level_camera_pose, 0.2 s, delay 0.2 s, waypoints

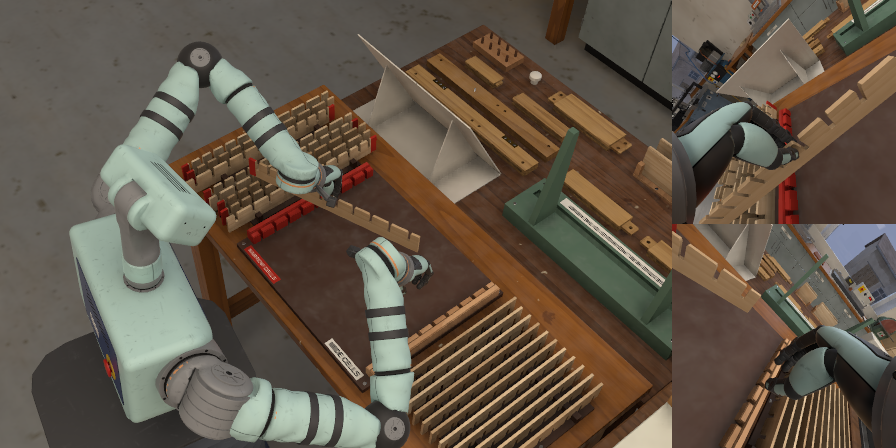R 144 1432 975, 0 100 1, 80 0 60, 20, tips 13 23 105, 18 55 105, 4 56 105. L -14 1450 1223, 5 100 1, -49 3 -87, 2, tips 12 -32 104, 18 -45 106, 3 -46 105. Base. Camera 1585, 0 78 62, 100 0 0
R536858494500600501580500560020t500500500i500500500m500500500 L497863556505600501451503413002t500500500i500500500m500500500 B500500500

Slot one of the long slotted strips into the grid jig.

R536858494500600501580500560019 L502863544506600500438504422000t501489496i499508497m500503499 B500500501
